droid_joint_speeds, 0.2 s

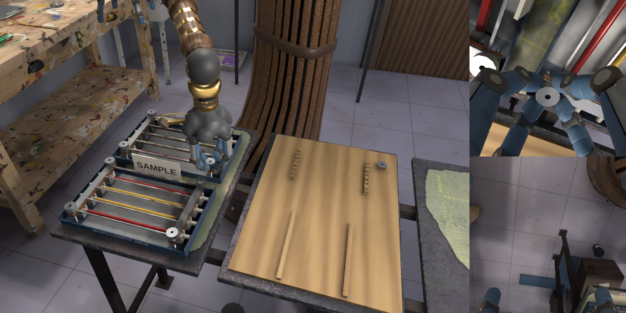R joints 84 65 -101 133 64 -100 -41, 462 -353 237, 0 0 -100, 0 100 0, 195, tips 0 -110 179, 109 0 179, 0 109 179, -109 0 179. L joints -33 67 109 94 -65 -74 39, 627 400 67, 0 0 -100, 29 -96 -1, 21, tips 0 20 178, 20 0 179, -1 -21 178, -21 0 178. Torso joints 489. Camera 1049 1027 730, -48 -59 -65, -77 63 -1

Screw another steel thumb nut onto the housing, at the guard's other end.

[0.00, 0.00, 0.00, 0.00, 0.00, 0.00, 0.00, 0.00, 0.000, 0.000, 0.000, 0.000, 0.000, 0.000, 0.000, 0.000, 0.000, 0.000, 0.000, 0.000, -0.11, -0.27, -0.25, 0.01, 0.22, -0.26, -1.70, 0.96, 0.000, 0.000, 0.000, 0.000, 0.000, 0.000, 0.000, 0.000, 0.000, 0.000, 0.000, 0.000, -0.002]
